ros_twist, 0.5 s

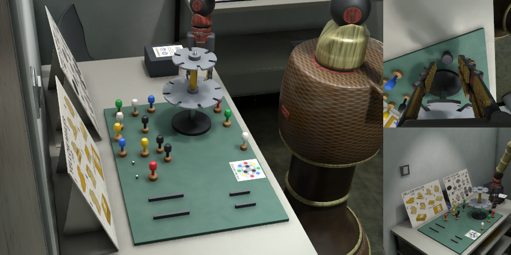R 475 -135 88, 6 21 -98, -94 35 1, 47. Base. Camera 1055 1434 1146, -27 -76 -60, -95 31 4

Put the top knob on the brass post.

twist: {linear: {x: 0.003, y: 0.007, z: -0.065}, angular: {x: -0.02, y: -0.01, z: 0.00}}
gripper: {position: 0.047}
cmd_vel: {linear: {x: 0.000, y: 0.000}, angular: {z: 0.000}}
